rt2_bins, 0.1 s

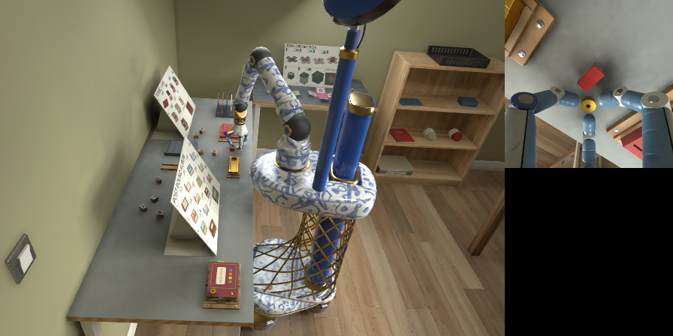R 352 -316 6, -1 2 -100, 40 -92 -2, 28, tips 0 -22 132, 19 11 132, -19 11 132. Base. Camera 67 1292 1060, 10 -80 -59, -98 -17 7

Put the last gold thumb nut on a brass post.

0 128 128 127 128 128 128 203 128 128 128 128 128 128 128 128 128 128 128 128
